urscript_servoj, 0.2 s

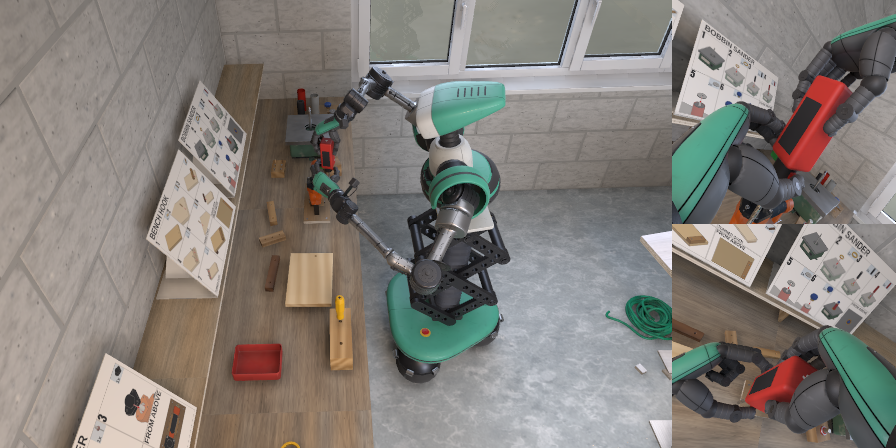R joints 133 14 -84 85 86 -103 83, 490 26 1199, -2 2 -100, 97 -25 -2, 36, tips 15 21 124, 21 71 125, 4 72 126, -13 69 121, -28 68 109. L joints 52 56 -39 117 132 -20 11, 487 28 1134, -16 -98 -12, -91 20 -37, 40, tips 16 -21 124, 24 -79 126, 6 -72 125, -9 -40 58, -21 -39 53. Torso joints 213. Base. Camera 475 1514 2256, 0 -73 -69, -100 3 -3
servoj([2.3260, 0.2483, -1.4646, 1.4861, 1.4988, -1.8018, 1.4409]) # right
rq_move(160) # right
set_thumb([0.015, 0.021, 0.124]) # right
set_index([0.021, 0.071, 0.125]) # right
set_middle([0.004, 0.072, 0.126]) # right
set_ring([-0.013, 0.069, 0.121]) # right
set_little([-0.028, 0.068, 0.109]) # right
servoj([0.9072, 0.9738, -0.6892, 2.0481, 2.3099, -0.3578, 0.1960]) # left
rq_move(148) # left
set_thumb([0.016, -0.021, 0.124]) # left
set_index([0.024, -0.079, 0.126]) # left
set_middle([0.006, -0.072, 0.125]) # left
set_ring([-0.009, -0.040, 0.058]) # left
set_little([-0.021, -0.039, 0.053]) # left
set_torso([0.213])
set_base([0.000, 0.000, 0.0000])

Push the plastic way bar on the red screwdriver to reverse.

servoj([2.3277, 0.2480, -1.4649, 1.4831, 1.4971, -1.8032, 1.4395]) # right
rq_move(200) # right
set_thumb([0.018, 0.062, 0.108]) # right
set_index([0.020, 0.048, 0.118]) # right
set_middle([0.005, 0.060, 0.122]) # right
set_ring([-0.012, 0.062, 0.119]) # right
servoj([0.9009, 0.9732, -0.6841, 2.0515, 2.3106, -0.3567, 0.1885]) # left
rq_move(147) # left
set_thumb([0.016, -0.020, 0.124]) # left
set_index([0.024, -0.080, 0.126]) # left
set_middle([0.006, -0.073, 0.125]) # left
set_ring([-0.009, -0.040, 0.060]) # left
set_little([-0.021, -0.039, 0.054]) # left
set_base([0.000, 0.000, 0.0001])
